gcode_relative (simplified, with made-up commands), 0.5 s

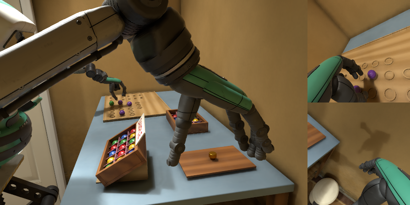R 519 -377 216, 0 0 -100, 100 0 0, 96, tips 15 -12 123, 21 106 124, 4 106 125, -13 107 122, -28 104 102. L 453 592 78, 21 10 -97, -87 -44 -23, 37, tips 15 -21 125, 24 -73 126, 6 -73 126, -10 -40 66, -22 -39 59. Base. Camera 379 -637 377, 21 94 -28, 97 -23 -5

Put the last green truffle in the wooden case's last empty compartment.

T2 G91 G1 X-45.2 Y48.6 Z-15.5 A-0.1 B-0.3 C5.0 S37.3
